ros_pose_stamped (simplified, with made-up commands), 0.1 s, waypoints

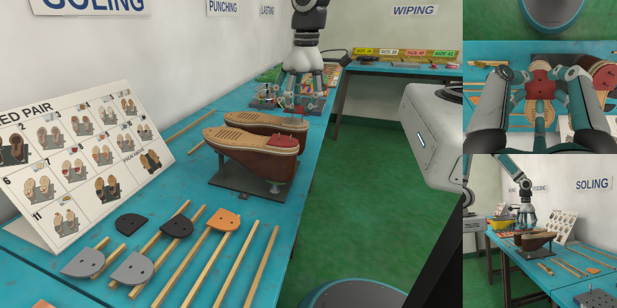R 395 -109 1001, 0 0 -100, 81 59 0, 51, tips 0 -31 145, 32 -10 146, 21 28 145, -21 28 145, -32 -11 146. Base. Camera 293 574 1209, 36 -80 -48, -92 -40 -1
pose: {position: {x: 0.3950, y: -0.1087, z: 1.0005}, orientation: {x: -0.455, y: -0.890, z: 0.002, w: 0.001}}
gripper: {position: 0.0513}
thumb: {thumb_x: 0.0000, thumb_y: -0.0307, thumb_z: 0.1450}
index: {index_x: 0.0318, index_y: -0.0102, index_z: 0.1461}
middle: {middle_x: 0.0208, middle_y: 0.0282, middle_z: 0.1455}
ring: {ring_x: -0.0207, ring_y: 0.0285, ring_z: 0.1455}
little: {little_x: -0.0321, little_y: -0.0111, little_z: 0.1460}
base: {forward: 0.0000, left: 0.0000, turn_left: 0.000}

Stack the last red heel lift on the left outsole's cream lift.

pose: {position: {x: 0.3958, y: -0.1084, z: 0.9914}, orientation: {x: -0.456, y: -0.890, z: 0.002, w: 0.001}}
gripper: {position: 0.0367}
thumb: {thumb_x: 0.0000, thumb_y: -0.0305, thumb_z: 0.1448}
index: {index_x: 0.0278, index_y: -0.0088, index_z: 0.1449}
middle: {middle_x: 0.0182, middle_y: 0.0256, middle_z: 0.1443}
ring: {ring_x: -0.0182, ring_y: 0.0255, ring_z: 0.1445}
little: {little_x: -0.0279, little_y: -0.0092, little_z: 0.1447}
base: {forward: -0.0006, left: -0.0005, turn_left: 0.001}
